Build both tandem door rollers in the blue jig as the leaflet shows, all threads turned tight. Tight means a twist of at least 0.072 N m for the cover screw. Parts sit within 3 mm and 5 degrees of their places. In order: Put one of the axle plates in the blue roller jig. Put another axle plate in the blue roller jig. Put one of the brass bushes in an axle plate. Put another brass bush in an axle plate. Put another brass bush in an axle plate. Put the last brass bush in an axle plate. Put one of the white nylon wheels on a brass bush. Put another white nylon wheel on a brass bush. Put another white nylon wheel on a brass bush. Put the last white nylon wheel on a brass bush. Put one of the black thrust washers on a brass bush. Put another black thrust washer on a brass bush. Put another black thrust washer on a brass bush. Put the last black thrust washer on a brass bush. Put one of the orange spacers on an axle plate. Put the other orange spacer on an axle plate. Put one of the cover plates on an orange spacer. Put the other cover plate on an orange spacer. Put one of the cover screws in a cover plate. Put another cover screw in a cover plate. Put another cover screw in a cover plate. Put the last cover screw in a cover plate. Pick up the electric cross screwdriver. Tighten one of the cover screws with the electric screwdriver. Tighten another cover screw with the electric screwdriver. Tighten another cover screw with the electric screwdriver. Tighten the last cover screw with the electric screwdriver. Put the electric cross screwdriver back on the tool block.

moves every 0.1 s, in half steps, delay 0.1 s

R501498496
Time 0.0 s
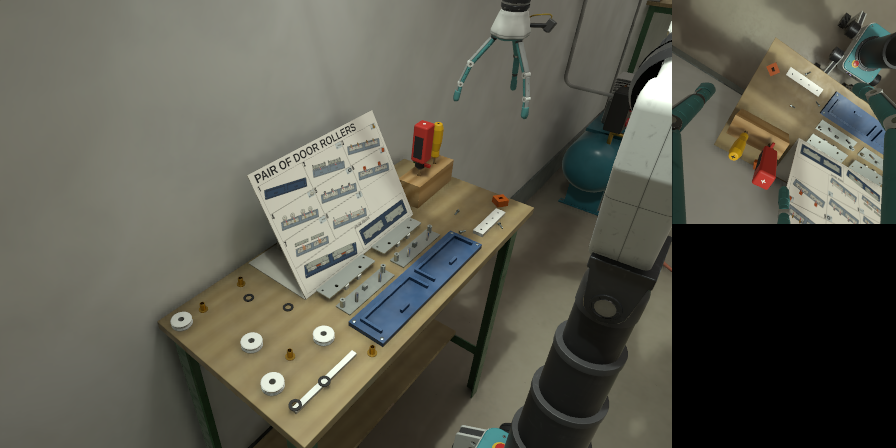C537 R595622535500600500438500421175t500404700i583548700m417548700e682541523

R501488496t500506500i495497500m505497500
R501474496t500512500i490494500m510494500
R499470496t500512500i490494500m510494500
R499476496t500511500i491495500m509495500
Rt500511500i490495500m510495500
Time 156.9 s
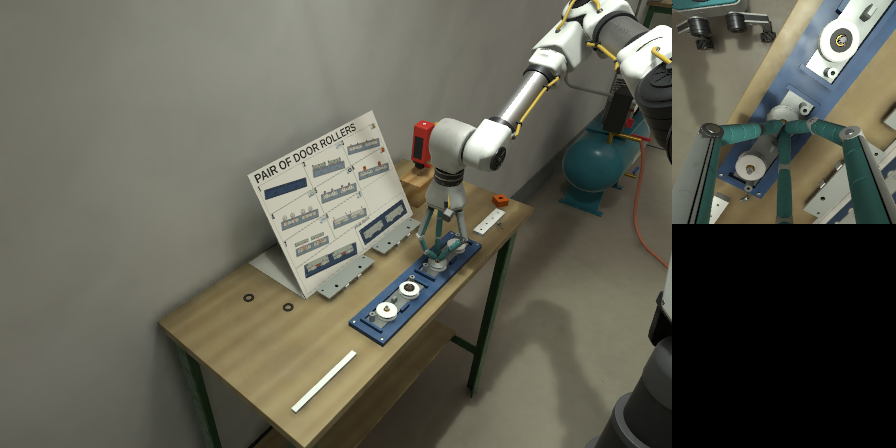C537 R555689472500600500421500562001t500492698i505505698m495504698e626568505

hold
Rt500502499i498498499m501499499
R502502498t500501500i499499500m500499500
R502504498t500499500i501500500m499500500
Rt500498500i501501500m499501500
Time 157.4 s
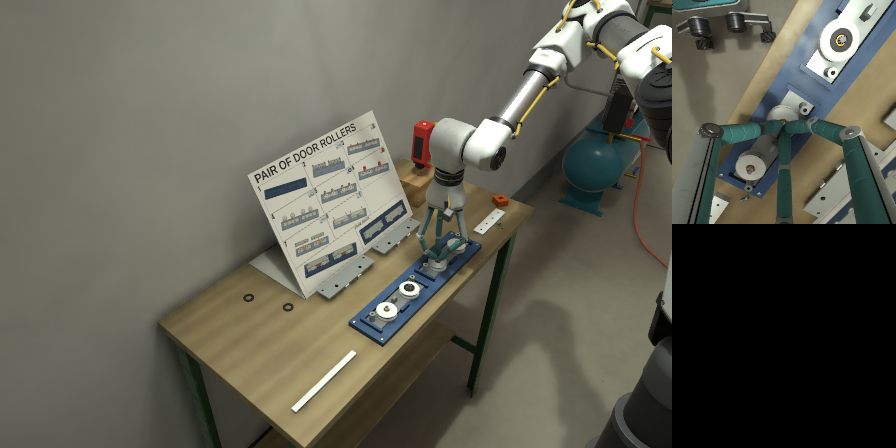C537 R556689472500600500421500562002t500492698i505505698m494504698e626568505

Rt500498500i502501500m498501500
Rt500497500i503501500m497502500
Rt500494501i507502501m493503501
R502500498t500493501i509503501m491504502
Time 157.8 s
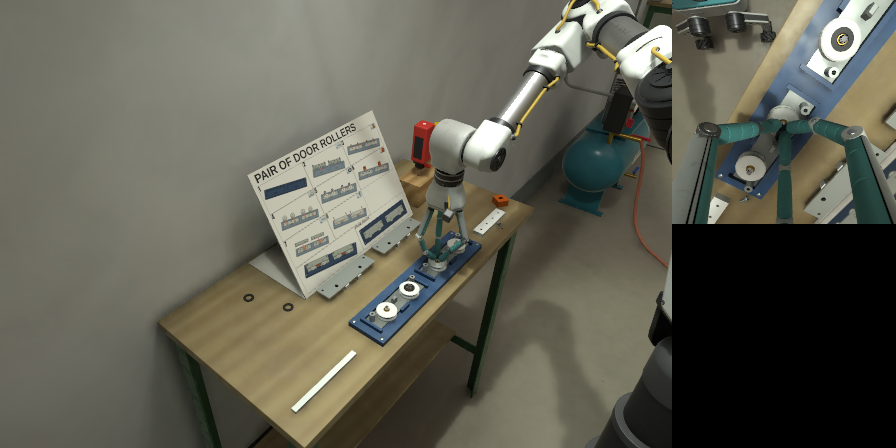C537 R556690472500600500421500562006t500489698i506507698m494505697e626568505

Ri507502501m491504502
Ri503501500
Rm496502501
R503500496m500500501
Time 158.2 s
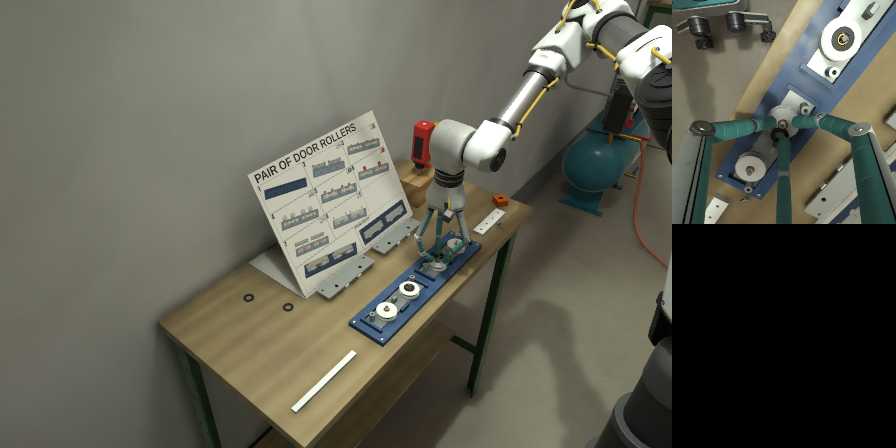C537 R556690472500600500421500562023t500483699i515509699m484509699e625568505

Rm501499500
R501500492m502499500
R500500488
R500500486m502499500
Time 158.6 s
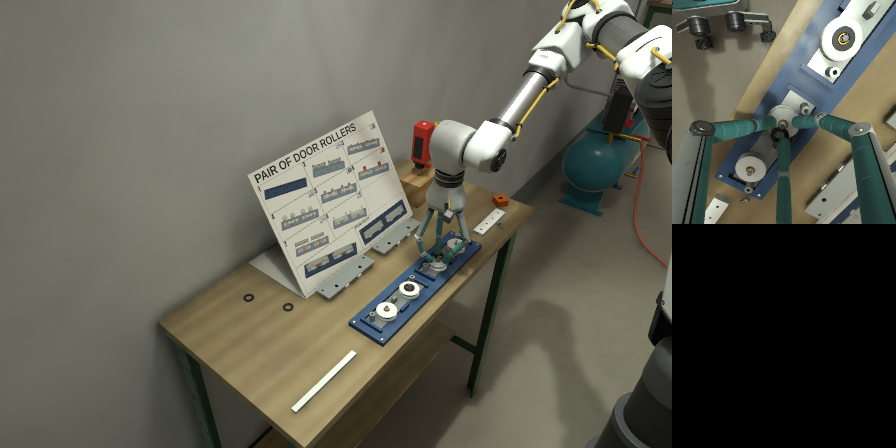C537 R556690472500600500421500562023t500482699i515509699m484509700e625568505

R500500484
hold
Rm503498499
R501498494m504497499
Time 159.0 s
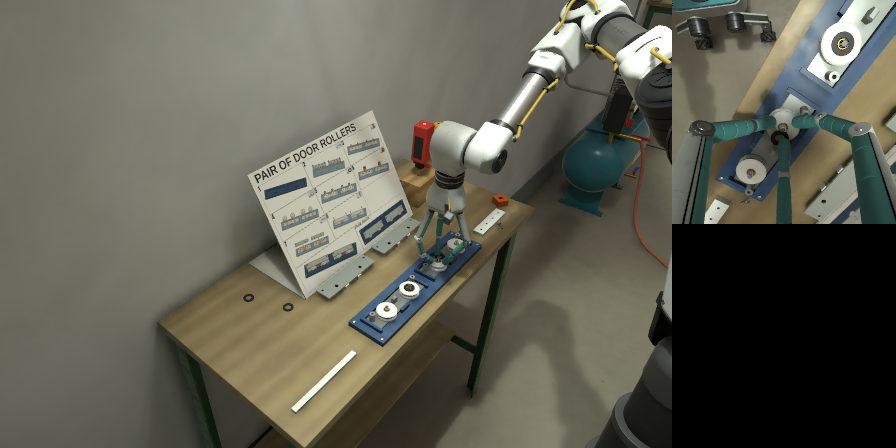C537 R556690471500600500421500562024t500482699i515509699m483510700e625568505

R501492496
R502484498
R502476500
Rm499500500
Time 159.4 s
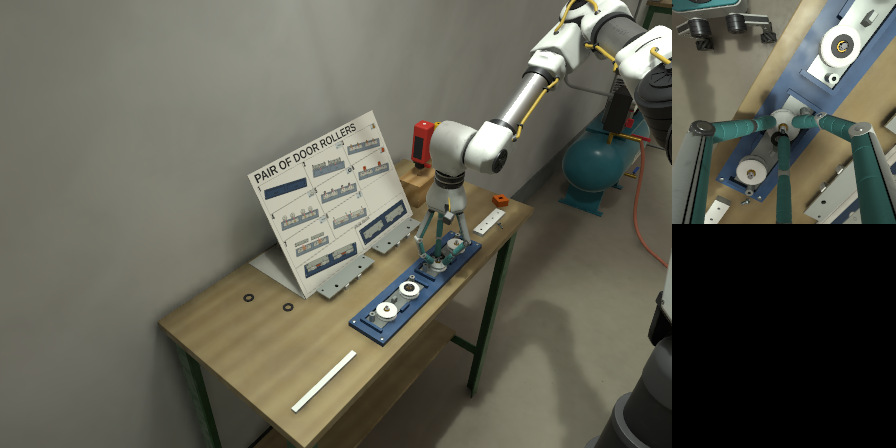C537 R556689470500600500421500562021t500482699i515509699m486508699e625568505

R502486500m498501500
hold
hold
hold
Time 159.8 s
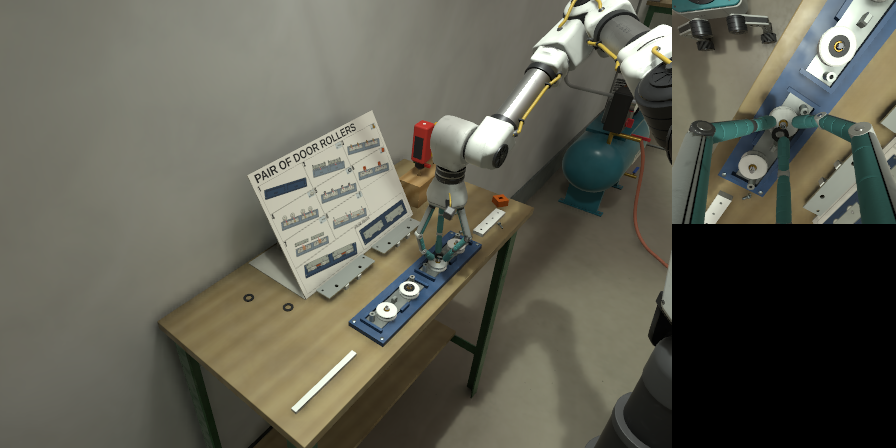C537 R556687471500600500421500562022t500482699i515509699m485508699e626567505

hold
R502498498500502500500t500499500i501500500m499501500
R503498505496510501500t500498500i502501500
R508498513492520503500
R511498520487528504500
R511498522485534506500
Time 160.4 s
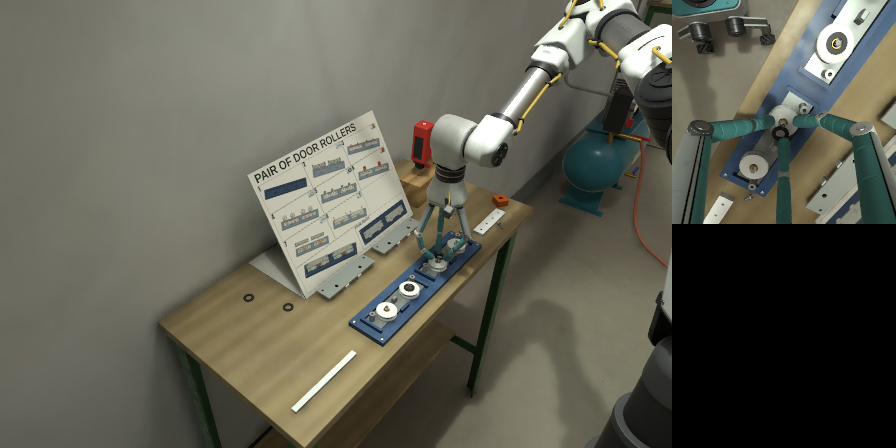C537 R556687471500600498424501565025t500481699i517510699m484509699e627566505

R511498522485534506500m499500500
R511500520487532504500
R508498513492522503500
hold
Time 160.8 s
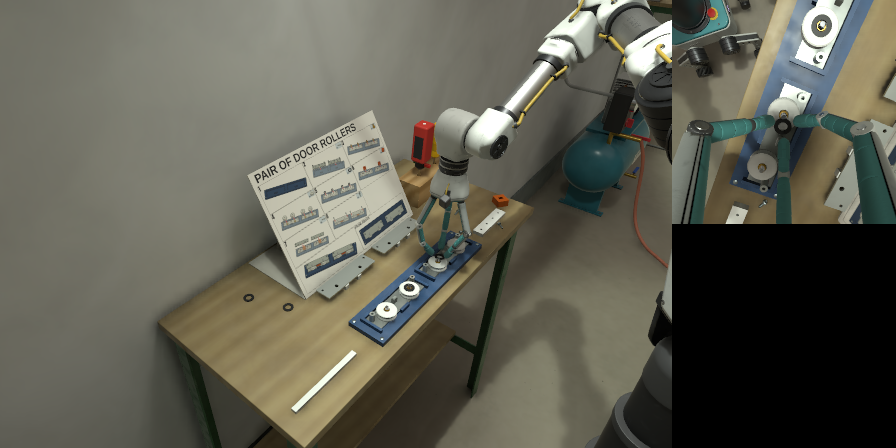C537 R557687475496600491436504577026t500481699i517510699m483509699e632562504

hold
hold
hold
hold
hold
